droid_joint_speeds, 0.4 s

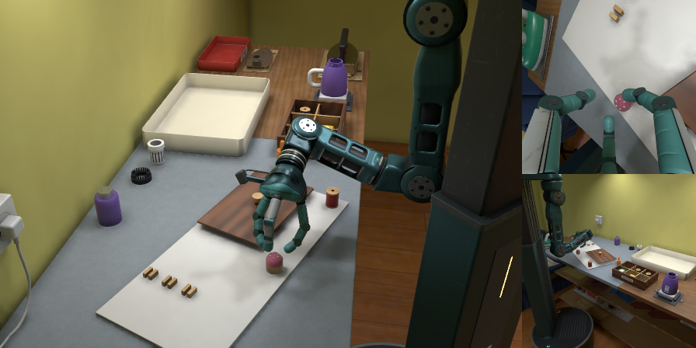R joints -38 -10 120 74 -93 109, 154 298 882, -32 46 -83, 49 -67 -56, 47, tips 0 -32 152, 28 16 153, -28 16 152. Torso joints 685. Base. Camera -584 822 1616, 70 -47 -53, -56 -83 -1

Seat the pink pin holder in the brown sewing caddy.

[-0.01, -0.01, -0.09, -0.01, 0.03, -0.08, 0.68, 0.000, 0.000, 0.000, 0.000, 0.000, 0.000, 0.000, 0.000, 0.000, 0.000, 0.000, 0.000, 0.000]
